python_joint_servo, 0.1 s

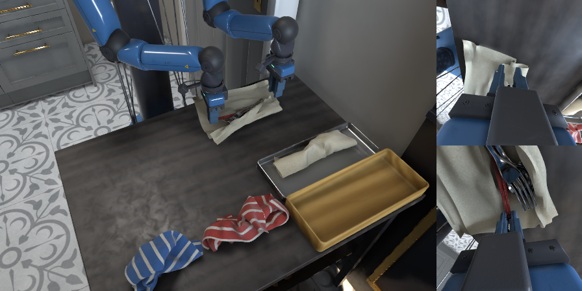R joints -41 10 92 0 -101 -40, 396 56 16, 0 0 -100, 99 -16 0, 9. L joints 12 -2 112 0 -110 78, 409 287 52, 0 0 -100, 100 0 0, 22. Torso joints 650. Base. Camera 1104 -284 790, -58 30 -76, 46 89 -1
right.servo_j([-0.714, 0.170, 1.600, -0.005, -1.770, -0.694])
right.gripper.move(0.009)
left.servo_j([0.212, -0.028, 1.952, -0.001, -1.927, 1.363])
left.gripper.move(0.022)
torso.move(0.650)
base.move(0.000, 0.000, 0.000)

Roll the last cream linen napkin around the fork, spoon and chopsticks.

right.servo_j([-0.706, 0.171, 1.598, 0.002, -1.763, -0.726])
right.gripper.move(0.006)
